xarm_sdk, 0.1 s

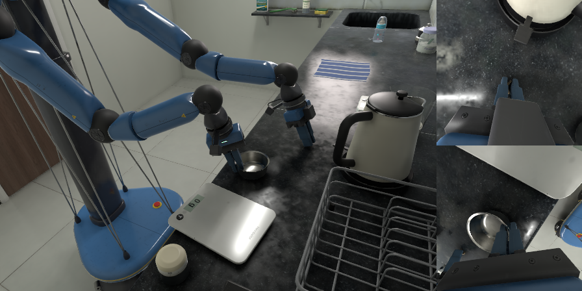R 651 -33 31, 26 14 -96, -84 -46 -29, 8. L 803 181 17, 42 -7 -91, -17 -99 0, 10. Camera 944 -620 571, -42 70 -58, 88 46 -8
right.set_servo_cartesian([651.4, -32.6, 31.5, -163.0, -0.1, -61.4])
right.set_gripper_position(72)
left.set_servo_cartesian([802.8, 181.0, 16.8, -180.0, -25.1, -9.6])
left.set_gripper_position(94)

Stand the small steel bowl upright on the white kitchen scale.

right.set_servo_cartesian([651.8, -32.4, 31.2, -163.0, -0.1, -61.4])
right.set_gripper_position(71)
left.set_servo_cartesian([803.2, 180.6, 14.4, -180.0, -25.0, -9.6])
left.set_gripper_position(67)
